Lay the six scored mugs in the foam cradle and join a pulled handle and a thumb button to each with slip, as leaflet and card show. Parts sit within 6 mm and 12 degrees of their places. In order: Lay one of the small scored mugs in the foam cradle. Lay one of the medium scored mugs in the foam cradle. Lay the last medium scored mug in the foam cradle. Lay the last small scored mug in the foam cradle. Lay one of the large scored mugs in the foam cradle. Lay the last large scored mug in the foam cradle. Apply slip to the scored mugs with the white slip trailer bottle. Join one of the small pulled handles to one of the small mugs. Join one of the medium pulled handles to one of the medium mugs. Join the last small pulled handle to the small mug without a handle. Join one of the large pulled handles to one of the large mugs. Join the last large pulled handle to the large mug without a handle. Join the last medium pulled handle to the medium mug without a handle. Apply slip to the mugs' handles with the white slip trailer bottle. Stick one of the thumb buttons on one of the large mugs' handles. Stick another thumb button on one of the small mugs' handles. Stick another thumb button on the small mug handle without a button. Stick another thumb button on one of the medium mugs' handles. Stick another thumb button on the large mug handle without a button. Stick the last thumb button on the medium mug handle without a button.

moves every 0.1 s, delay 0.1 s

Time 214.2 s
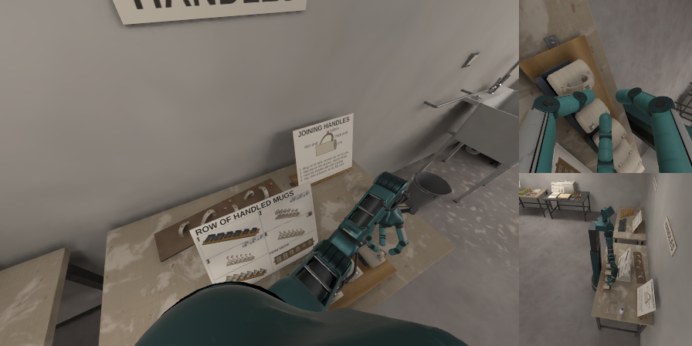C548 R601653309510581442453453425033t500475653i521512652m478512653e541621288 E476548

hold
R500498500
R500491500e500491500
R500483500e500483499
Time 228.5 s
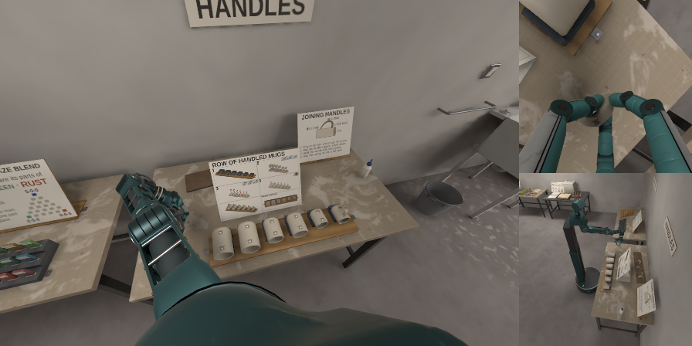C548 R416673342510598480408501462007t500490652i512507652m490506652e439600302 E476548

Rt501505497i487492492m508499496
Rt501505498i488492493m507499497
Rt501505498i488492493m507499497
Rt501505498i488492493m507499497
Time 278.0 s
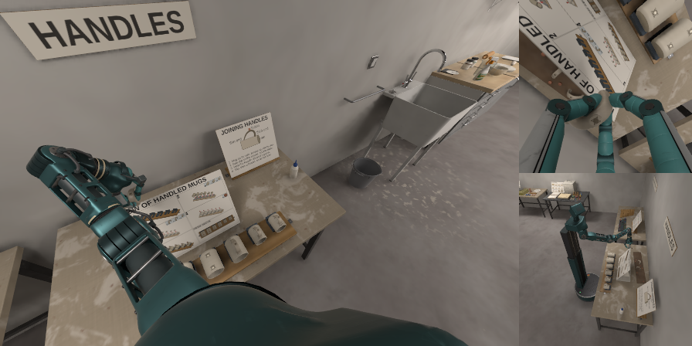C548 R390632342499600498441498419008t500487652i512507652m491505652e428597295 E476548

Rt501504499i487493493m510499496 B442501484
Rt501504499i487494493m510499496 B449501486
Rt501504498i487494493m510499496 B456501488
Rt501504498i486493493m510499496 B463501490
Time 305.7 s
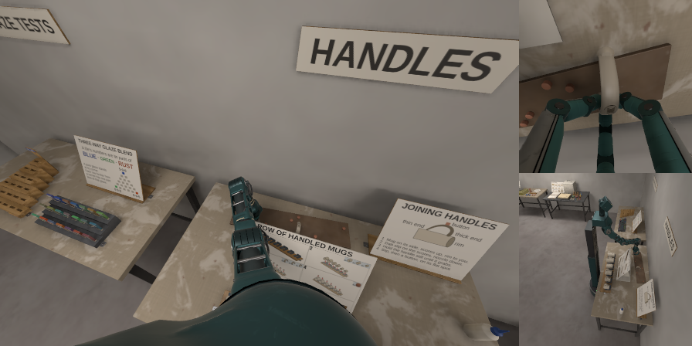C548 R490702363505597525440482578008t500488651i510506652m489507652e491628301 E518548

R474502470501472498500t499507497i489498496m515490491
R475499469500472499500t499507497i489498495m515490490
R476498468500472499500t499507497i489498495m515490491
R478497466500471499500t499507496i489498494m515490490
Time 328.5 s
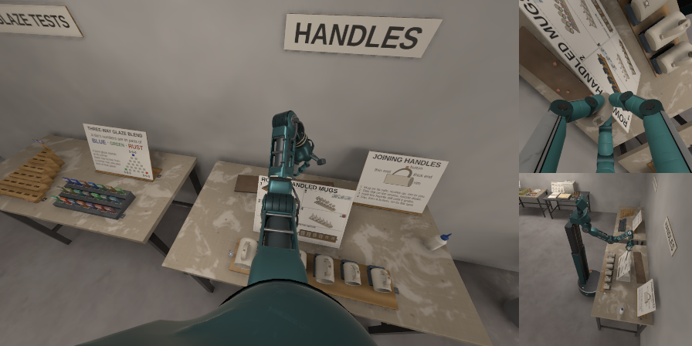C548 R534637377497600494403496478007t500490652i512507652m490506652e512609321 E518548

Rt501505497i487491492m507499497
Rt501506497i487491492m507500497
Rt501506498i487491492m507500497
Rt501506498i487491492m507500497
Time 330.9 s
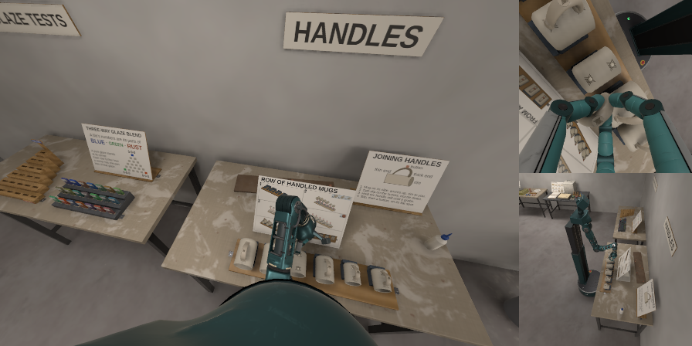C548 R535681318494596474405487472007t500490652i512507652m490506652e508646269 E518548

R502516486t501506497i487490492m508500497
R502510493499500500500t501506497i487490492m508500497
Rt501506497i488491493m508500497
Rt501506497i488491493m508500497
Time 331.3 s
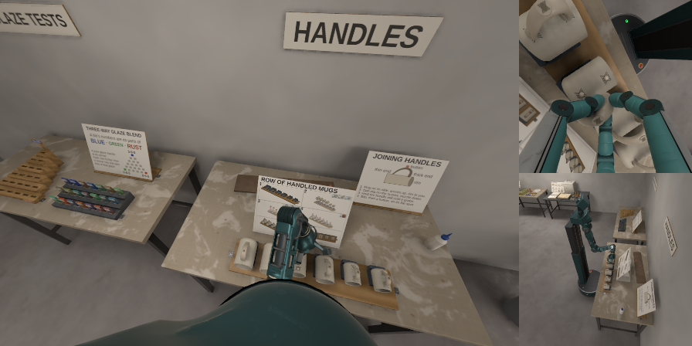C548 R536686312493596473405486472007t500490652i512507652m490506652e507648262 E518548

Rt501506497i488491493m508500497
R500500499t501506497i487490492m508500497
R503503493501501500500t501506497i487490492m508500497
R506507486502501500500t501506497i488491492m508500497
R507512486503501499500t501506497i488491492m508500497
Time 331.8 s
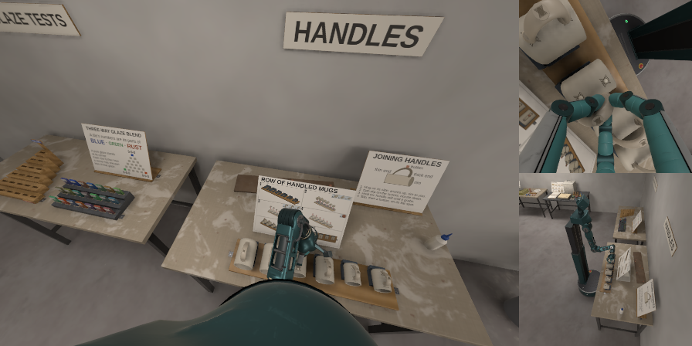C548 R536688310493596474405486473007t500490652i512507652m490506652e507648260 E518548

R505516489t501506497i488491492m508500497
R503514494t501506497i488491493m508500497
R501509499501500500500t501506497i488491493m508500497
R500505500t501506497i488491493m508500497
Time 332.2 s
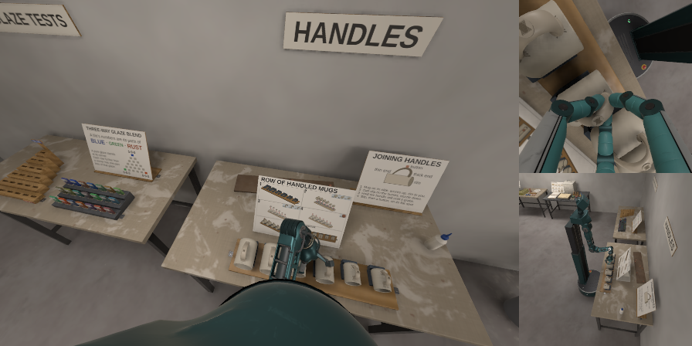C548 R538693306494597476405487473007t500490652i512507652m490506652e505649254 E518548

R500504500t501506497i488490492m508500497
Rt501506497i488490492m508500497
Rt501506496i488490492m509500496
R500502500t501507496i487490492m511499495
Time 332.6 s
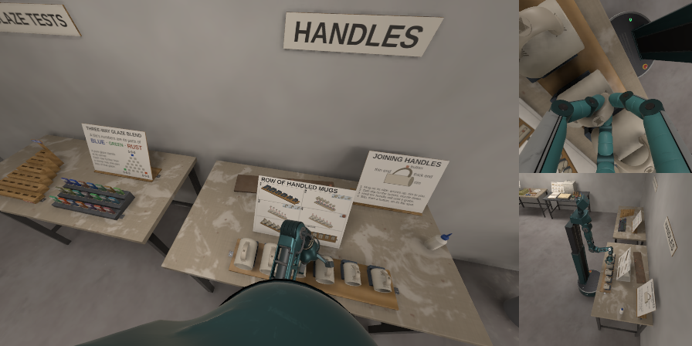C548 R538694307494597477405488473007t500490652i512507652m490506652e505649254 E518548

Rt501509496i485489491m512498495
Rt501508496i485489491m511499495
Rt501508496i485489491m511499495
Rt501508496i485489491m511499495
Rt501508496i485489491m511499495
Rt501508496i485489491m511499495
Rt501508496i485489491m511499495
Rt501508496i485489490m511499495
Rt501508496i485489490m511500495
Rt501508496i485489490m511500495
Rt501508496i485489491m511500496
Rt501508496i485489491m511500496
Rt501508496i485489491m511500496
Rt501508496i485489490m511500495
Rt501508496i485489490m511500495
Rt501508496i485489490m511500495
Rt501508496i485489491m511500496
Rt501508496i485489491m511500496
Rt501508496i485489491m511501496
Rt501508496i485489490m511501495
Rt501508496i485489490m511501495
Rt501508496i485489490m511501495
Rt501508496i485489491m511501496
Rt501508496i485489491m511501496
Rt501508496i485489491m511501496
Rt501508496i485488491m511501496
Rt501508496i485488490m511501495
Rt501508496i485488490m511501496
Rt501508496i485488490m511501496
Rt501508496i485488490m511501496
Rt501508496i485488490m511501496
Rt501508496i485488490m511501496
Rt501508496i485488490m511501496
Rt501508496i485488490m511501496
Rt501508496i485488490m511501496
Rt501508496i485488490m511501496
Rt501508496i485488490m511501496
Rt501508496i485488490m511501496
Rt501508496i485488490m511501496
Rt501508496i485488490m511501496
Rt501508496i485488490m511501496
Rt501508496i485488490m511501496
Rt501508496i485488490m511501496
Rt501508496i485488490m511501496
Rt501508496i485488490m511501496
Rt501508496i485488490m511501496
Rt501508496i485488490m511501496
R500500500t501508496i485488490m511501496
Rt501508496i485488490m511501496
Rt501508496i485488490m511501495
Rt501508496i485488490m511501495
Rt501507496i486489491m509499496
Rt501503498i493494496m505500498
Rt500499500i500500501m500500501
Ri501500500m499501500
Rt500499500i501501500m498501500
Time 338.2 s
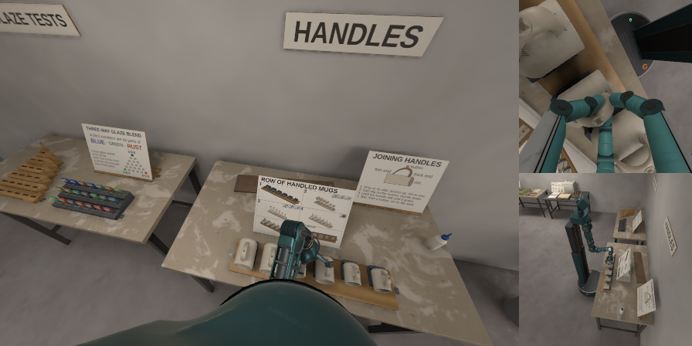C548 R538694306494597477405487473009t500489652i514508653m489506652e505649254 E518548

Rt500498500i501501499
Rt500496500i502501499m497502500
Rt500488500i508505499m492505500
Rt500486500i511506500m489506500
Ri508504501
Rt500495501i503502501m494503501
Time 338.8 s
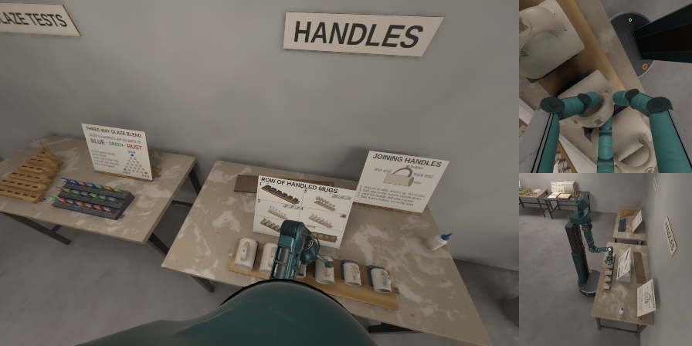C548 R538694306494597477405487473027t500478652i520512652m482510652e505649254 E518548

hold
hold
hold
R499501499
hold
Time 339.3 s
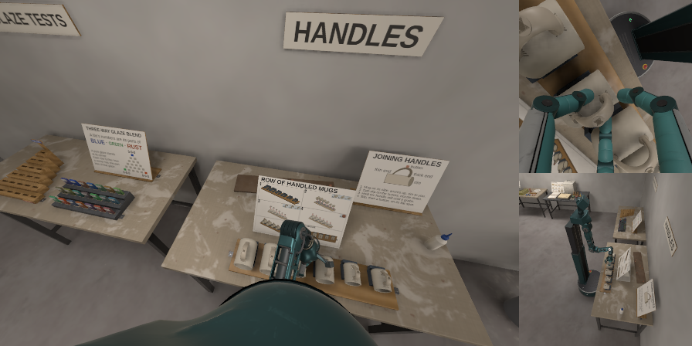C548 R538694306494597477405487473037t500473653i523514652m477513653e505649254 E518548

R499499499
R499495499
R499490499
R501485500
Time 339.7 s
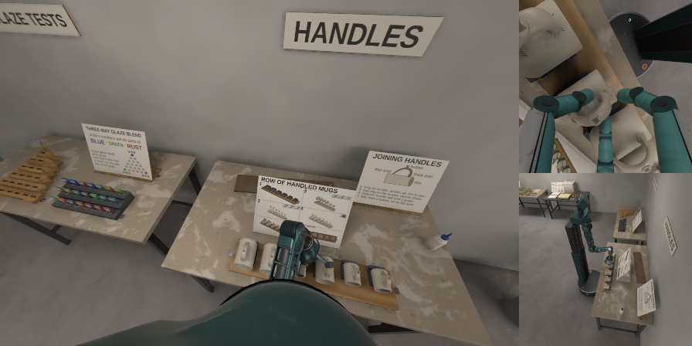C548 R538693306494597477405487473037t500473653i523513652m477513653e505649253 E518548

R504482500
R509479500
R514477500
R513482500
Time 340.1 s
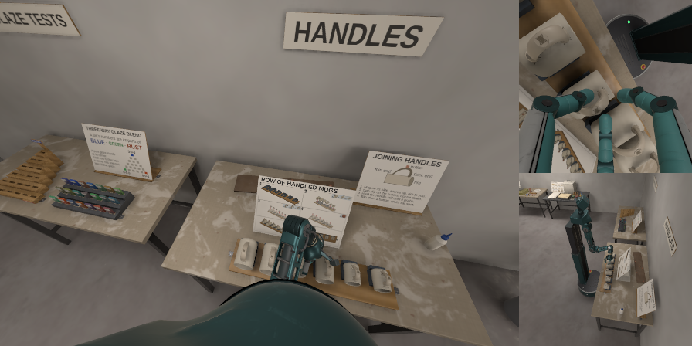C548 R541685306494597477405488473037t500473653i523513652m477513653e506649255 E518548

R506492499
hold
hold
R499499500
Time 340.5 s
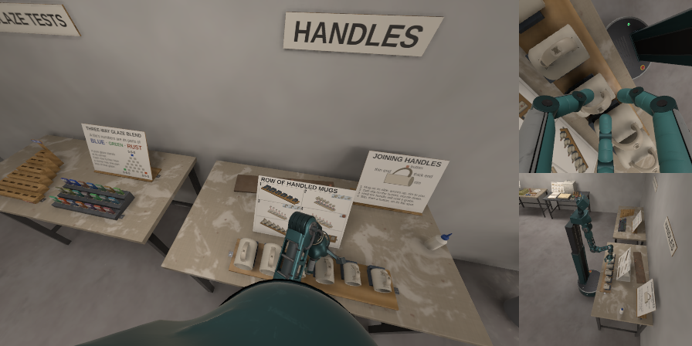C548 R543681306494597477405487473037t500473653i523513652m477513653e507649258 E518548

R500492501501501502500t500494500i505503500m495503500
R501486502502502504500t500489500i509505500m490506500
R501491503504504508500t500484500i514508500m486508500
R500498503506506511500t500487500i512507500m488507500
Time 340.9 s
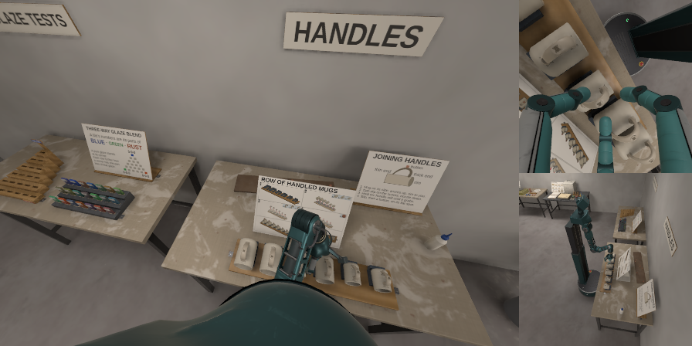C548 R543678306489597479405484474051t500466653i529517653m471517653e509648259 E518548

R500499503507507513500
R500496503506506512500
R500496502505505511500
R500498502504504509500
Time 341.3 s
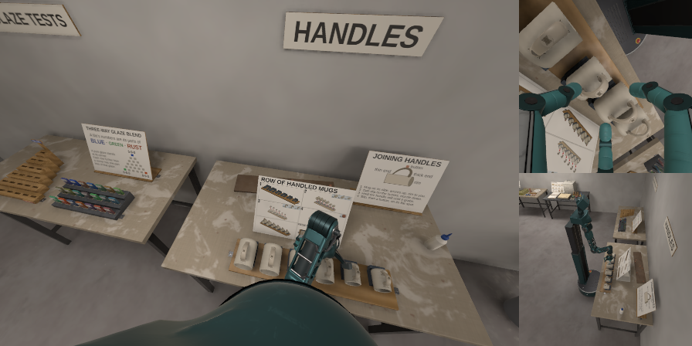C548 R542676308470595491407469481073t500455653i539522653m461522653e512648261 E518548

R500499501502503505500
R500499501501501501500
hold
hold
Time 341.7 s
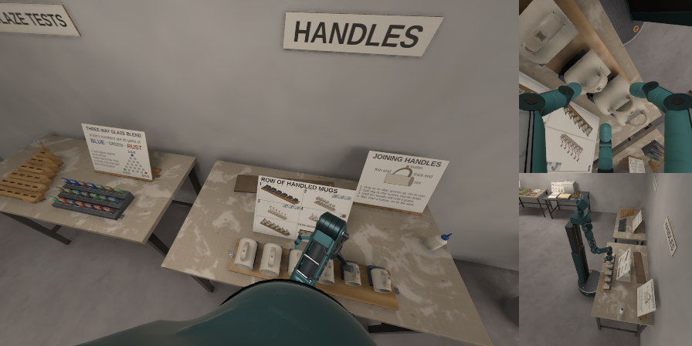C548 R542676308464593495409463483073t500455653i539522653m461522653e514647261 E518548

hold
B500500496
B500500490
B499500482
B499500475
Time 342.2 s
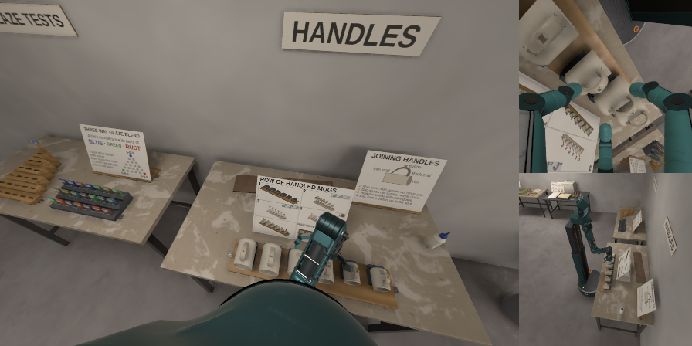C548 R542676308464593495408463483073t500455653i539522653m461522653e514647261 E518548

R501500499 B499500468
B499500461
B498500455
B498500449
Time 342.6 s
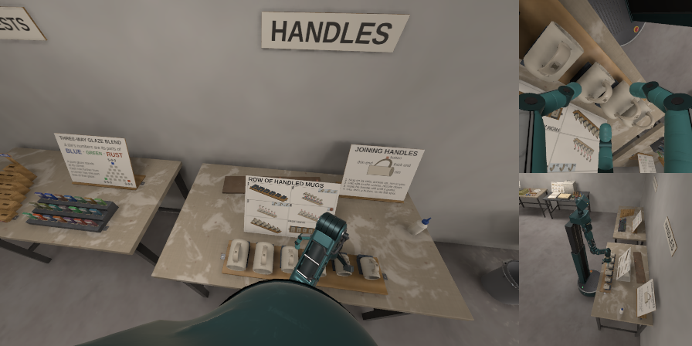C548 R542676308464593495408463483073t500455653i539522653m461522653e514647261 E518548

B498500443
B498500439
B498500434
B498500430
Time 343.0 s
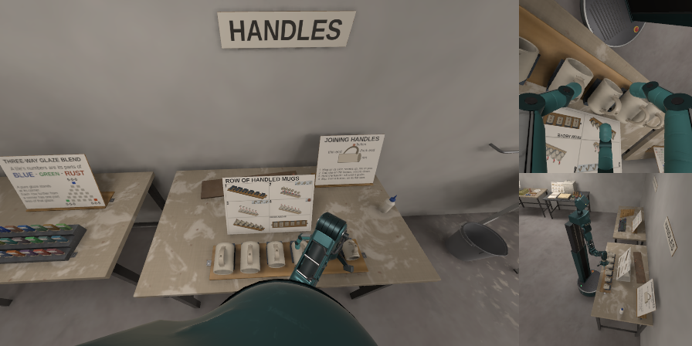C548 R542676308464593495409463483073t500455653i539522653m461522653e514647261 E518548

B497500426
R500500499500501500500 B497500423
B497500421
B497500419
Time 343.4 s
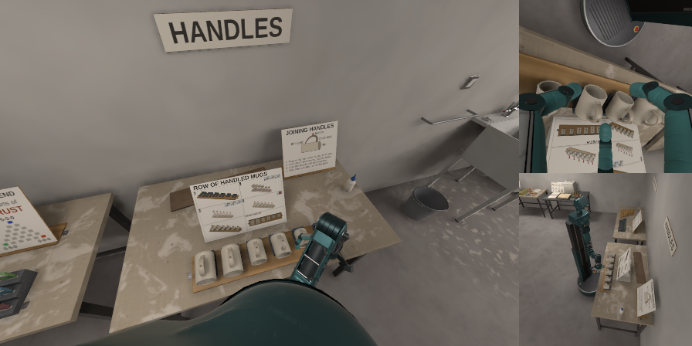C548 R542676308464593495408463483073t500455653i539522653m461522653e514647261 E518548

B497500418
R500500500 B497500416
B497500417
B497500418
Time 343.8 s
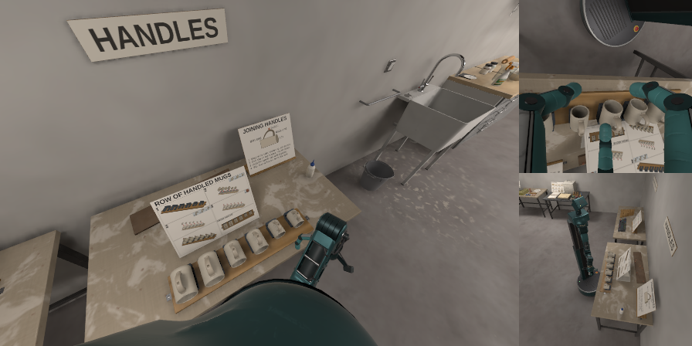C548 R542676308464593495408463484073t500455653i539522653m461522653e514647261 E518548

B498500419
B498500421
B497500424
B497500427
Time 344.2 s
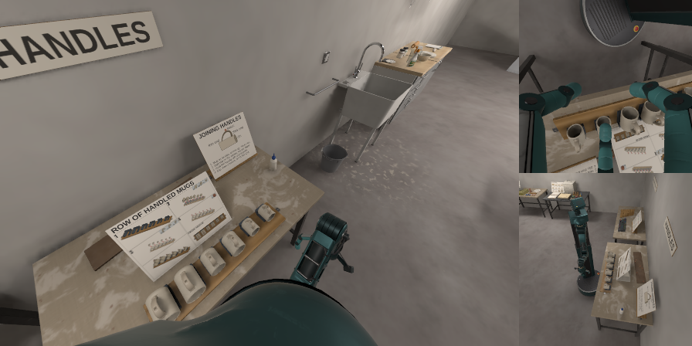C548 R542676308464593495408463484073t500455653i539522653m461522653e514647261 E518548

B497500431
B498500436
B498500441
B498500447
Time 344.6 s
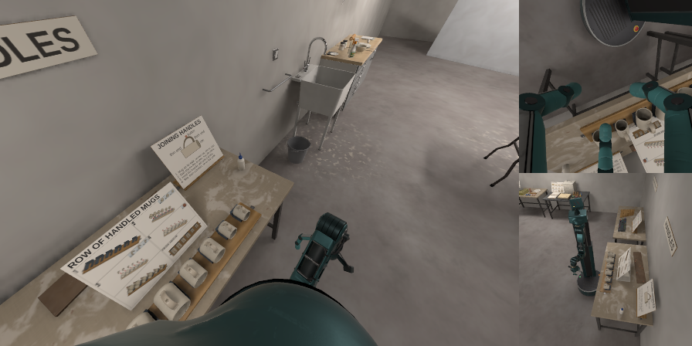C548 R542676308464593495408463484073t500455653i539522653m461522653e514647261 E518548

B498500452
B498500458
B499500465
B499500471
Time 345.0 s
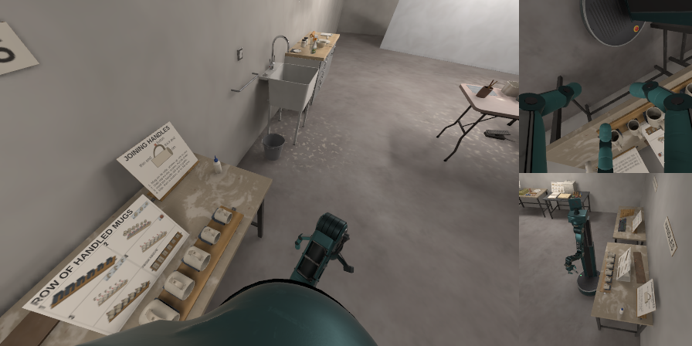C548 R542676308464593495408463484073t500455653i539522653m461522653e514647261 E518548

R499500501500499500500 B499500479
B499500486
B500500493
B502500499
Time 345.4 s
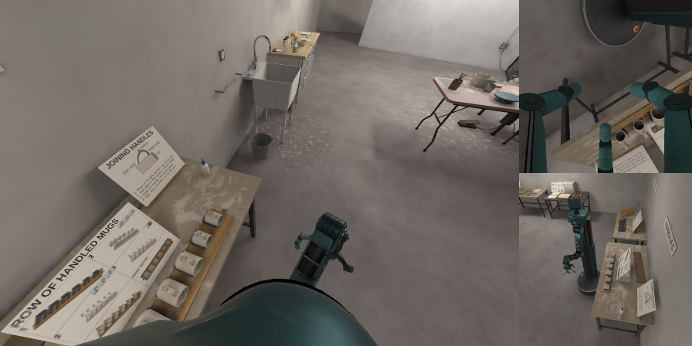C548 R542676308464593495409463483073t500455653i539522653m461522653e514647261 E518548

B508500505
B517500511
B526500517
B533501522
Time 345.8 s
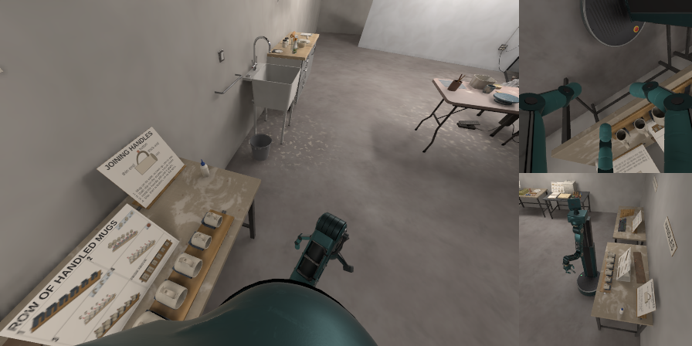C548 R542676309464593495408464483073t500455653i539522653m461522653e514648263 E518548

R500501504 B541501526
B547501528
B553502531
B558502534
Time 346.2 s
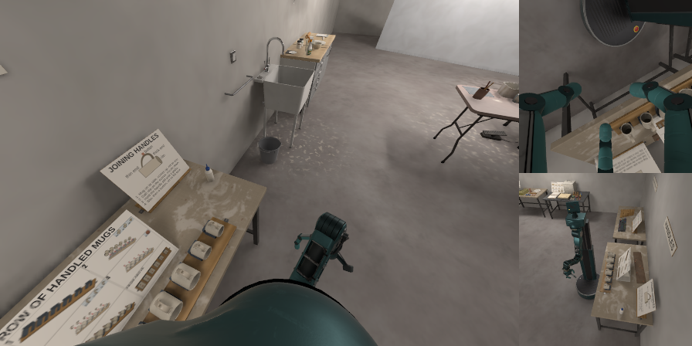C548 R542676309464593495409463483073t500455653i539522653m461522653e514647262 E518548

B563502535
B565502537
R500501502 B568503540
B569503541
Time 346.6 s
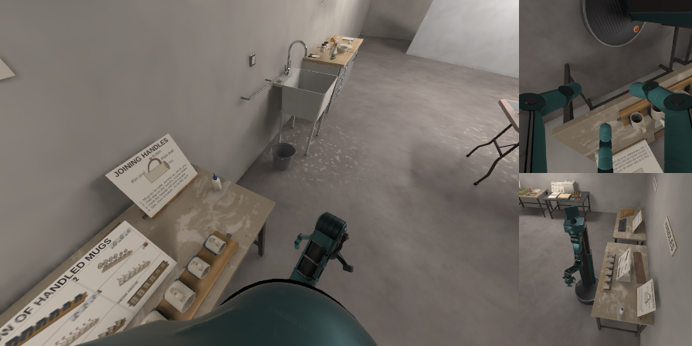C548 R542676309464593495409463483073t500455653i539522653m461522653e513647262 E518548

B570503539
B569503538
B566503537
B563502536
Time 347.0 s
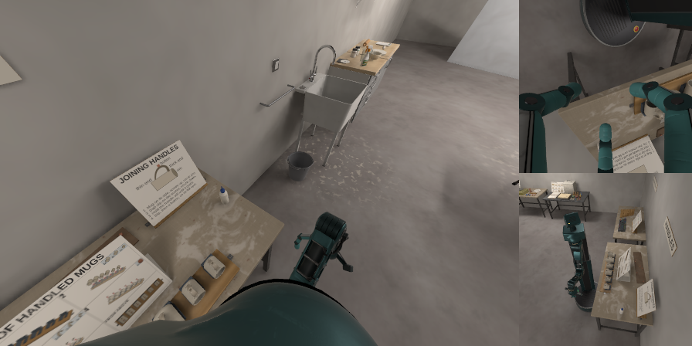C548 R542676308464593495409463483073t500455653i539522653m461522653e513647261 E518548

B559502533
B555502532
B549502528
B543501524
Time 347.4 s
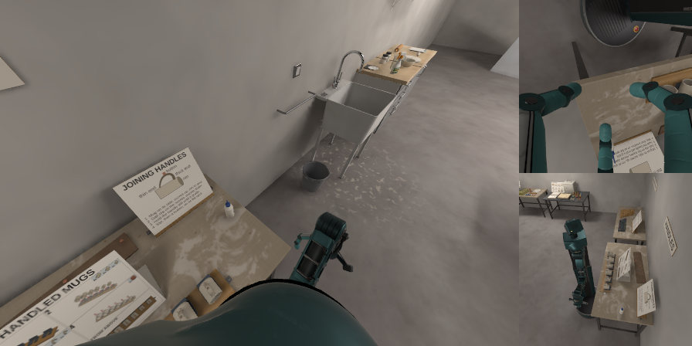C548 R542676308464593494409463483073t500455653i539522653m461522653e513647261 E518548

B536501519
B528501516
R500499497 B520501511
B512501506
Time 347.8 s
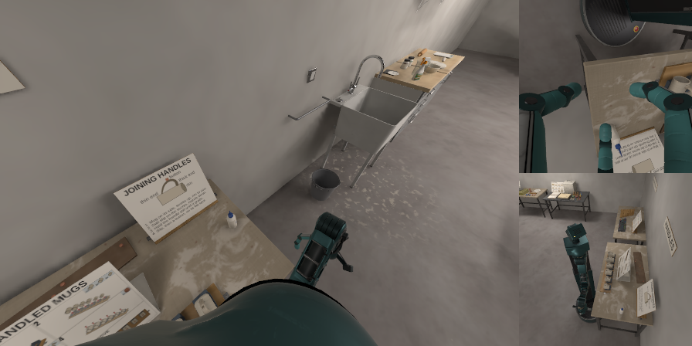C549 R542676308464593494409463483073t500455653i539522653m461522653e513647260 E518548

hold
hold
hold
hold
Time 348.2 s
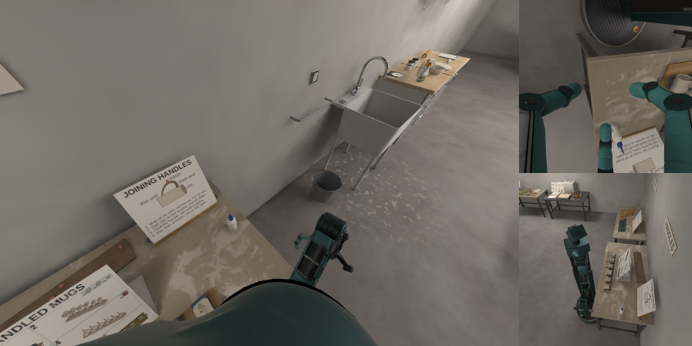C548 R542676308464593495409463483073t500455653i539522653m461522653e514647261 E518548

hold
hold
hold
hold
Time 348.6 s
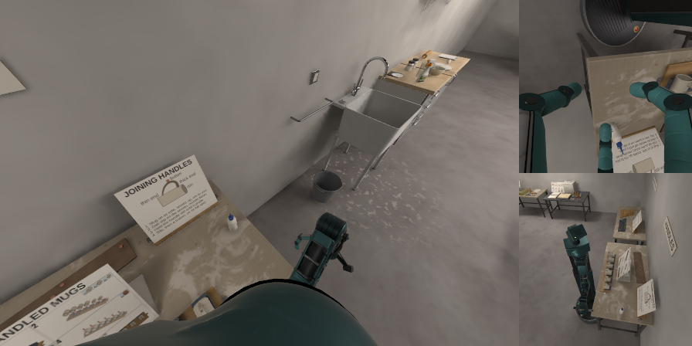C548 R542676308464593495409463483073t500455653i539522653m461522653e514647261 E518548

B500500500
E511500
E536500
E569500
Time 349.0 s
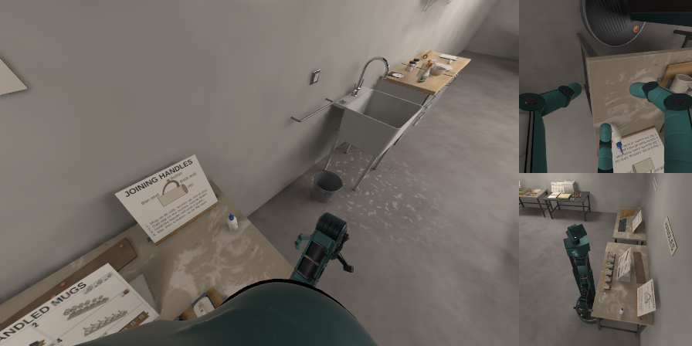C548 R543676308464593495408463484073t500455653i539522653m461522653e514647261 E518548

E600500
E622500
E631500
E624500
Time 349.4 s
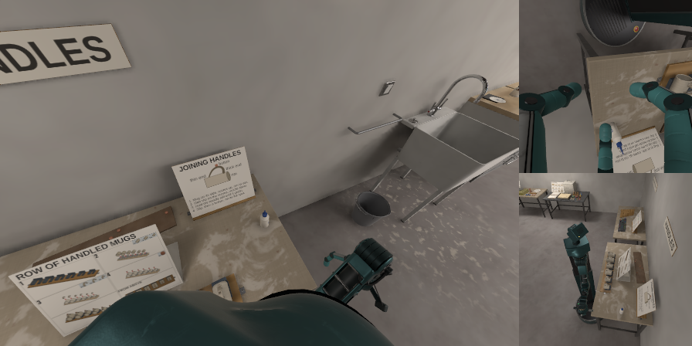C548 R567676287464593509409463518073t500455653i539522653m461522653e523647254 E540548

E602500
E568500
hold
hold
